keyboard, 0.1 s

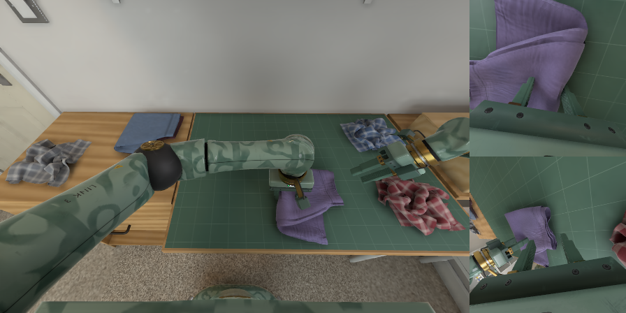R 372 437 275, -57 82 7, 81 57 -8, 50. L 164 508 244, 14 99 -2, -98 14 13, 52. Base. Head 0 52. Camera 1325, 0 78 62, 100 0 0

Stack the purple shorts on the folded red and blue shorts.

L> d2 r1 x6
